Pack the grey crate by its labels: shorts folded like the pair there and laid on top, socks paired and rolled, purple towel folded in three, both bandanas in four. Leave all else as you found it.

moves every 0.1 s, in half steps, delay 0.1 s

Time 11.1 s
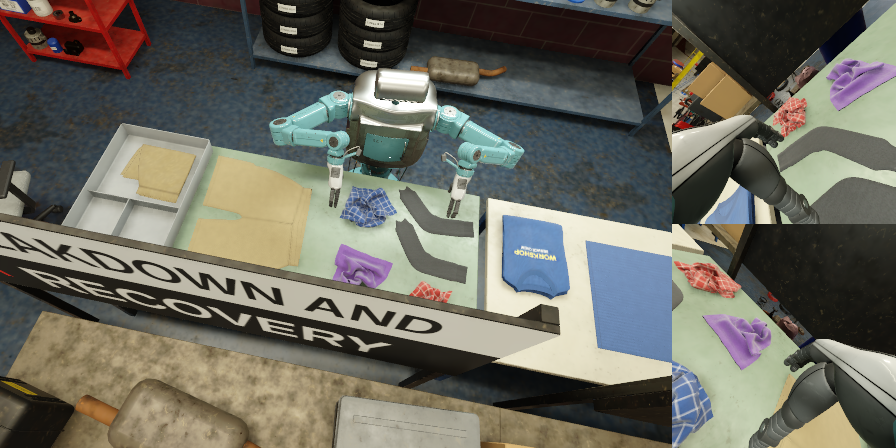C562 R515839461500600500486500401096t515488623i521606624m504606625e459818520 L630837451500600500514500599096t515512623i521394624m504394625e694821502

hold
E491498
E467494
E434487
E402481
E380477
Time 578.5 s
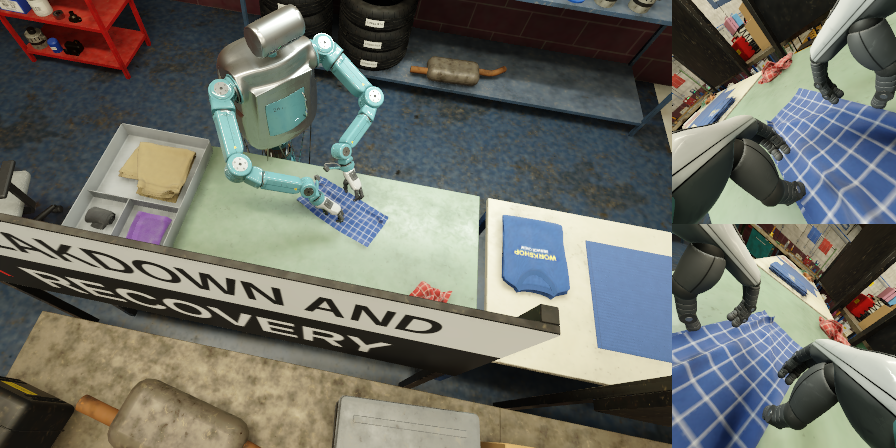C562 R514885459506600505590497456044t515518624i521576625m504577625e421811468 L535885487497600493430503571044t515483624i521424625m504423625e553821572

R501500501
hold
hold
R500512500 L501512501
R500524500 L503522500499500499500
R500530500 L501528499
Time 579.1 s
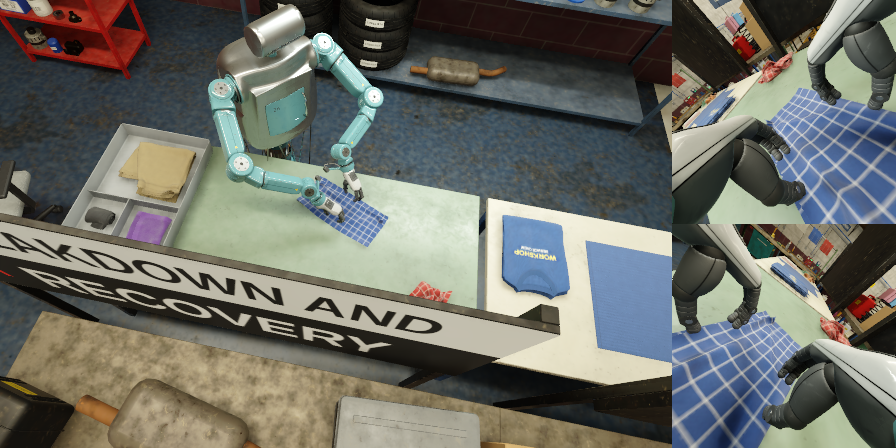C562 R515886460506600505590497456044t515518624i521576625m504577625e422811469 L535886487497600493430503571044t515483624i521424625m504423625e553822572

R500526500 L500526500
R500518500 L500516500
L501506501
hold
hold
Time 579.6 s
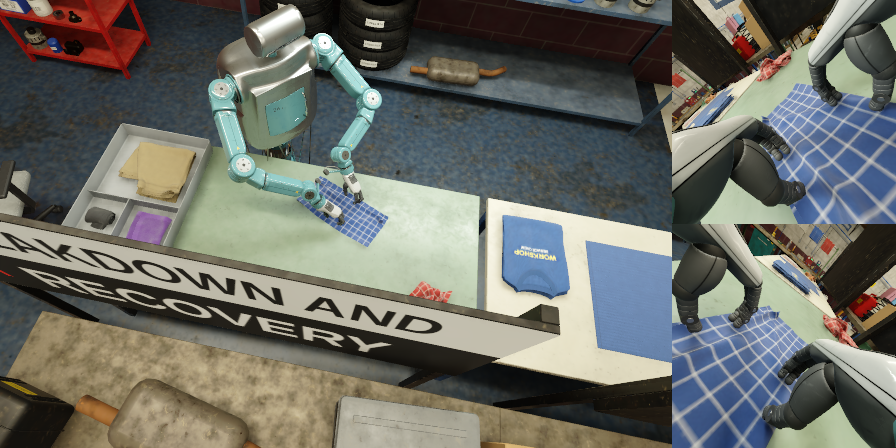C562 R515891459506600505590497456044t515518624i521576625m504577625e423815470 L535890487498600493430504571044t515483624i521424625m504423625e551824572

hold
R500504500 L499506499
R500514500499500499500 L499518499
R500520500 L499520499500500503500
R500516500 L499514499
R499512501 L500510500
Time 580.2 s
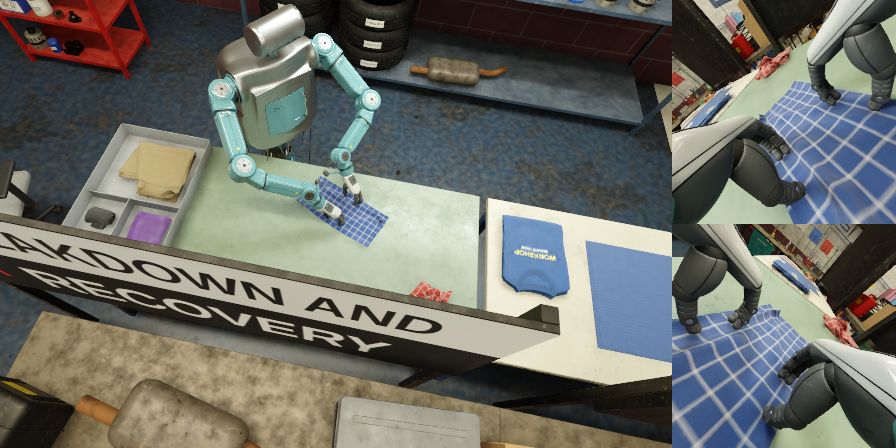C562 R515893459506600504590496456044t515517624i521576625m504577625e424816471 L535893487497600493430503571044t515483624i521424625m504423625e550826572

hold
R500510500
R499508499 L500508500
Rt501503500i500497500m500499500 L500506500t501497500i500502500m500501500
Rt502511499i500493499m500496499 Lt502488498i499507499m500504499
Rt502518497i500488498m500494499 Lt502479496i499513498m500506499
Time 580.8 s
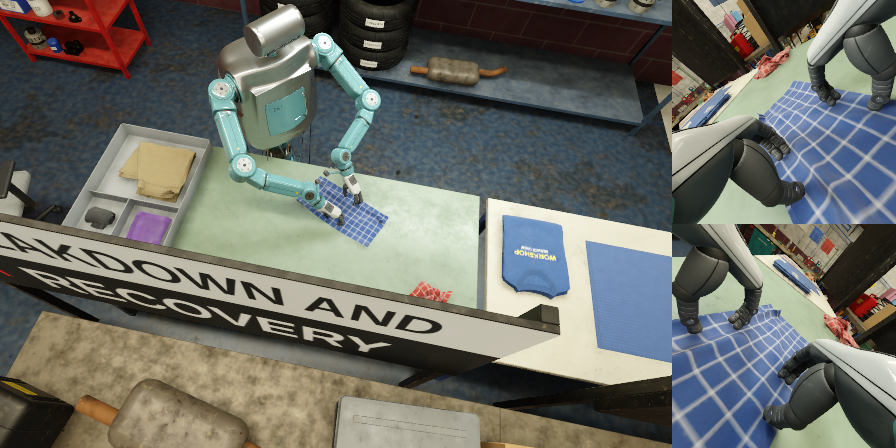C562 R515893460506600505590497456043t514518624i521576625m504576625e424816471 L534893487496600493430502571043t514482624i521424625m504423625e550826572

Rt502518497i500489498m500494499 Lt502479496i499513498m500507499
Rt501514497i500491498m500493499 Lt501482495i500512497m500508498
Rt500504500i500496500 L500504500t500493499i500506499m500506500
Rt499499501i500499501 L500504500t500502502i500501501
R500504500t499496502i500501501m500499501 L500504500t499507504i500497502
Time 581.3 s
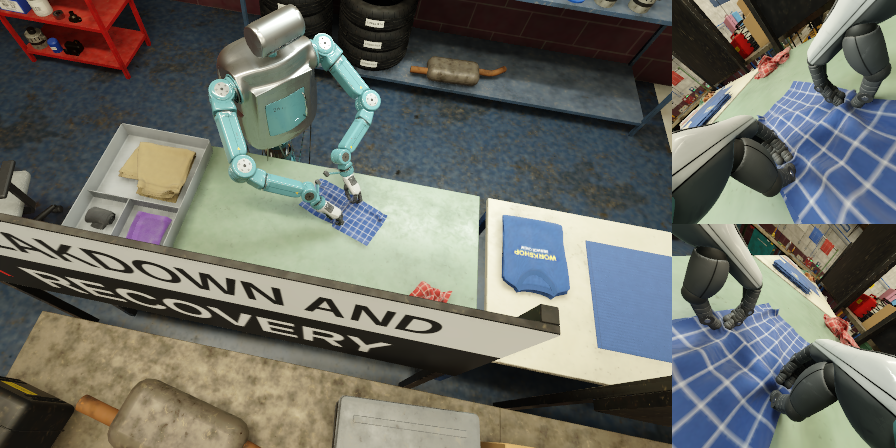C562 R515893460506600504590496456012t517537621i521562623m504567623e424816471 L535894487496600493430503571005t517458619i521441622m504434623e550826572

R500506500t499496501m500499501 L500506500t499507503
Rt499495501 Lm500500502
R497508500i500501501 L499508501t499505502
Rt499495502m500500501 Lt499506502i500498501
Ri500501501 Lm500499501
R497510500t499493502i500503500m500502501 Lt500508502i501496501m500497501
Rt499492501i500504500m500503501 L499508501t500510501i501496500m500496501
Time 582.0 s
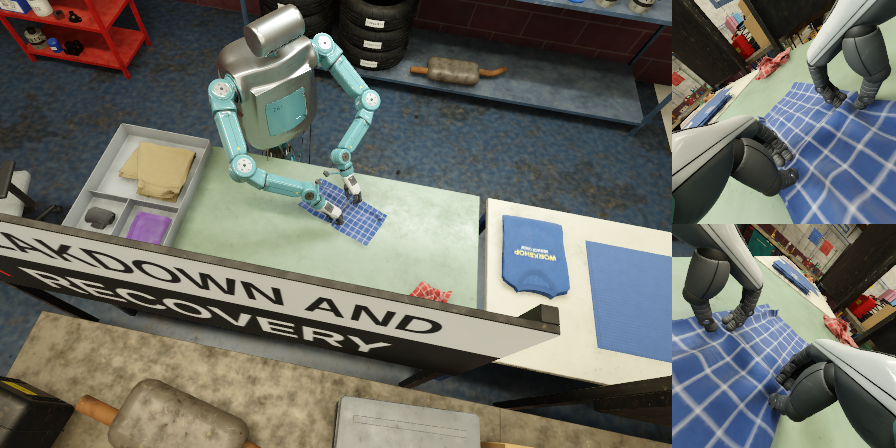C562 R515893460507600504590496456016t516534623i521564625m504565625e424817471 L535893487497600492430503571013t516464623i521437625m504436624e550826572

R497510500i500504500 Lt499510501i500496500
R497510500500500500500t499493502i500500501m500500501 L501508501501500499500t499508501i500499500m500499501
Ri500499500 Lt499507502
R496508499t500496501i500499500m500501500 Lt500504502i500499501m500498501
R496510499500500500500t501509498i500492498m500496499 L500508503499500499500t501491498i500507498m500502499
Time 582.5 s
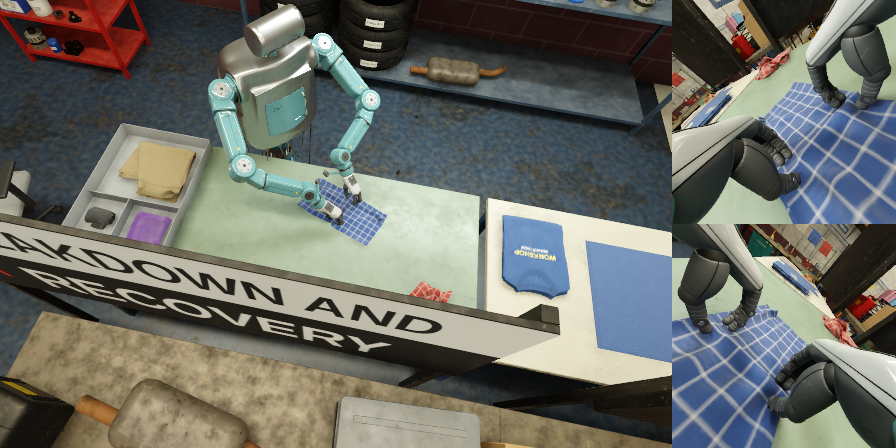C562 R515893460507600504590495456021t515530624i521566626m504566625e424817471 L535893487497600492430503571021t516470623i521433625m504434625e550826572

Rt502521493i499485495m500492497 Lt502477492i499516495m500508497
Rt503531487i499478492m500488496 Lt503468486i499522492m500512496
R499506499499500499500t503526488i499483493m500490497
Ri499485494m500493498 L499504501499498499500t502481490i500514494m500507498
R499506501500500497500t502521489i499484493m500494498 L499506501t502480490i499515494m500507498
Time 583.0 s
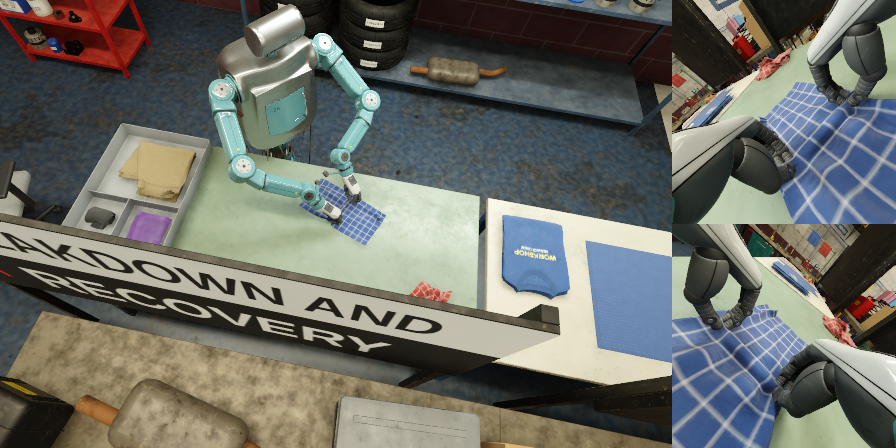C562 R515893460508600504590494456000t517543620i520557623m504557622e423817471 L535894487498600491430505571000t517456620i521442623m504441623e550826572

Rt503522489i500483493m500493498 L500506500499500499500t502480490i499516494m500508498
R497508500499500499500i501482493 L500508500t502479489i499517493
Rt503523488i501481492 L499508501499500499500t503478489i500518492m501508497
Rt502524488i499481492m501492497 Lm501508497
R499510499 Lt502477489i499518492
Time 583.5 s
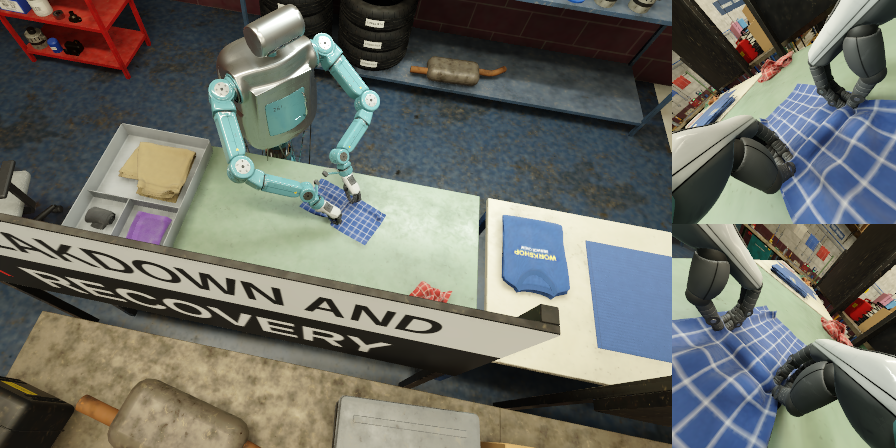C562 R515893460510599503590492457000t518544621i527555623m504556623e422818471 L535894487500599489430507571000t517456620i521442623m504442623e550827572

Rt502524488i492485494m501491497 Li499519492m500509497
Ri492485493
R499508499t502525487i493483492m500491496 Lt503477488i500520492
Ri495481491m500490496 L501510501m500509496
R497510497500500500500 Lt503476487
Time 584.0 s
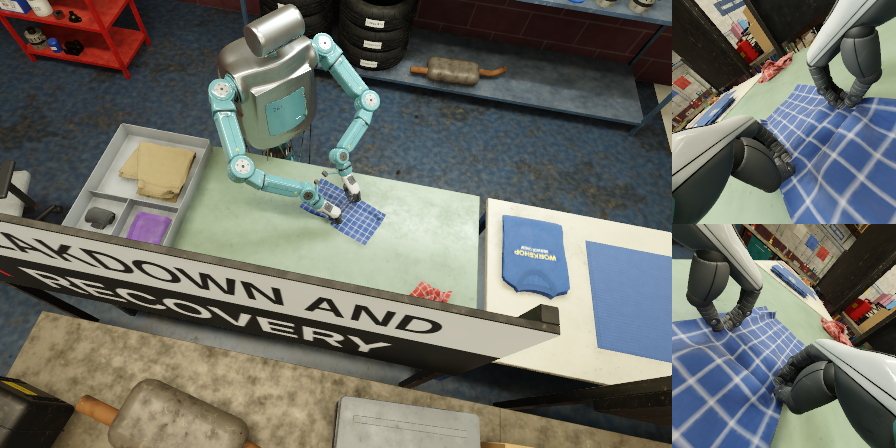C562 R515893460510599503590492457000t515546621i521555624m504556624e422818471 L534893487500599489430508571000t516456621i518442624m504443623e550827573

Ri499479490 Li503520491m501509496
hold
hold
R496510499t504525486
Ri496480490m501490495
hold
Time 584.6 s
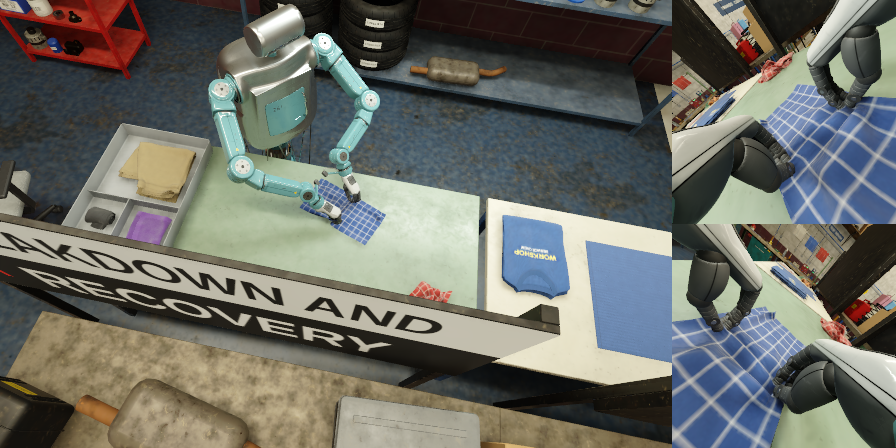C562 R515893460511599503590491457000t516546621i523554624m504555624e422818471 L534893487500599489430508571000t516456621i516442624m504443623e550827573

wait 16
R497502497 L501502501
R497494497 L501492501
R497480497 L503478500
R499466499 L501466499
R500462500 L500462500
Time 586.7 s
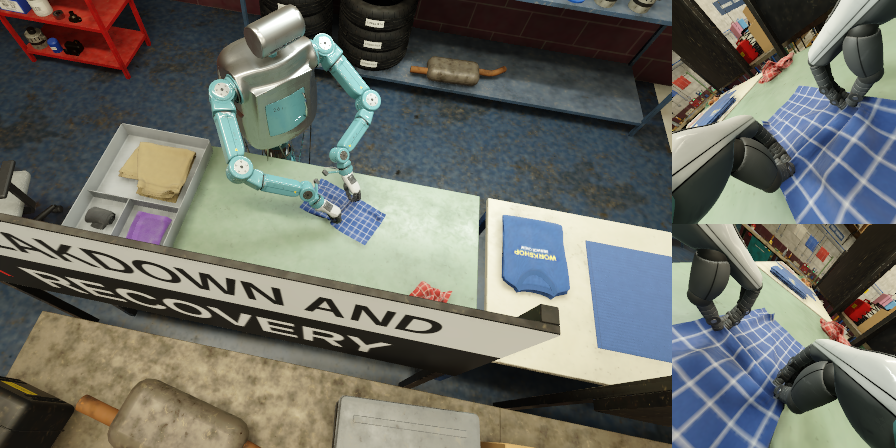C562 R515890460510599503590492457000t515546621i522554624m505555624e421817470 L535891487500599490430507571000t516456621i516442624m504443623e551826573

R501462501 L500462500
R500462500 L500462500
R500464500 L500462500
R501470501 L501468499e510480495
R500478500 L499478499
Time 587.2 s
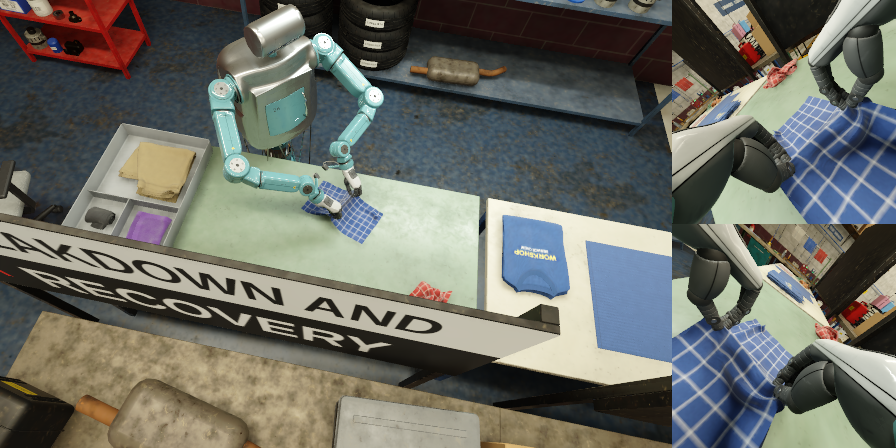C562 R515880460510599503590492457000t515546621i522554624m505555624e419812468 L534880487500599490430507571000t516456621i516442624m504443623e553823573

R500490500 L500490500
hold
L500500500
R500500500
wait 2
R500490500 L500490500
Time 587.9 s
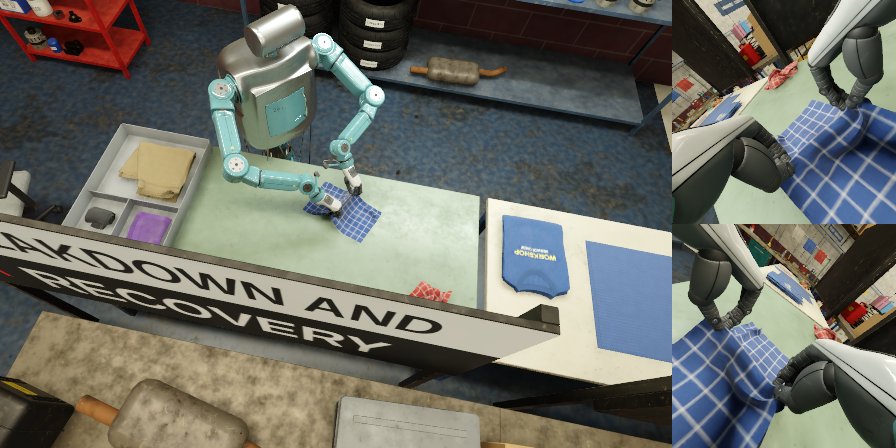C562 R515878460510599503590492457000t515546621i522554624m505555624e418811467 L534878487500599490430507571000t516456621i516442624m504443623e554820572

R500478500 L500480500
R501466499501500501500e501472493 L500466500
R500458500 L500458500503500500500
R500452500500500503500 L500450500
R500452500 L500452500
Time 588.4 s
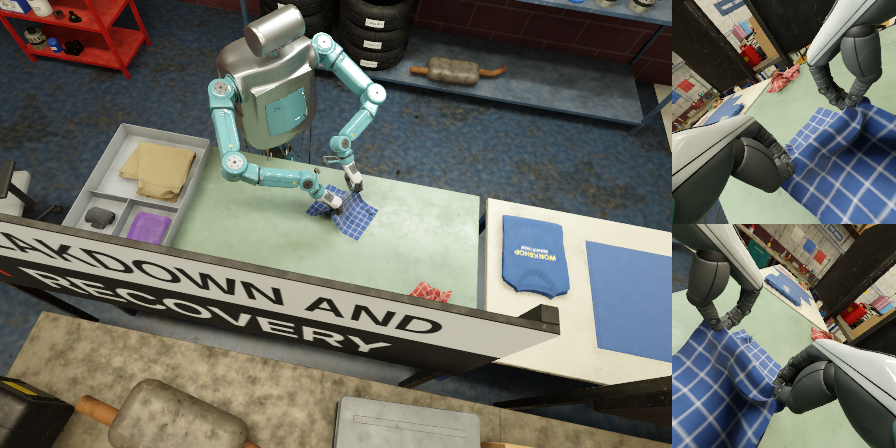C562 R515870460510599503590493457000t515546621i522554624m505555624e418806466 L534871487500600491430506571000t516456621i516442624m504443623e555817572

R501450499501500501500 L500452500501502501500
R500450500501500501500 L500452500
R500452500 L500450500501500501500e508472494
R500452500501500501500 L500450500e507470493
R501452499500502503500 L500452497501502501500e505472494
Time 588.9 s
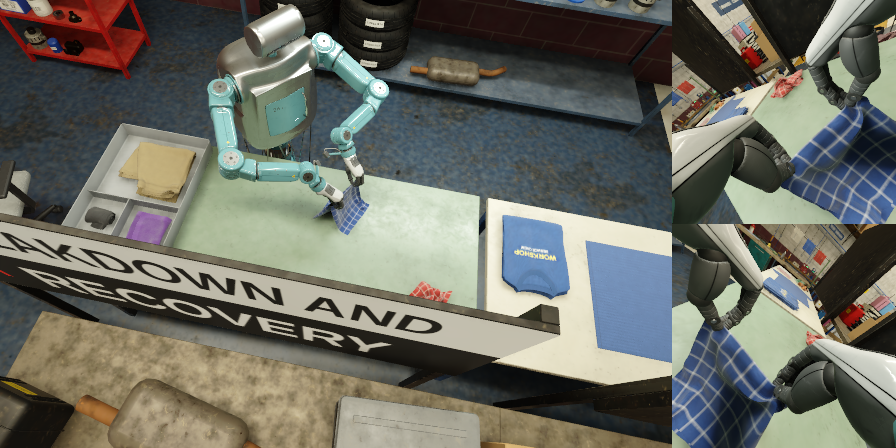C562 R515858460508600504590494457000t515546621i522554624m505555624e417800464 L534858487499600492430505571000t516456621i516442624m504443623e557812571

R500452500500504503500 L500452497
R497452500501504501500 L500452497501504501500
R497452497501504501500 L500452497501504501500
R497452497e500468497 L501452496
R496454499501502501500 L501452493501504501500
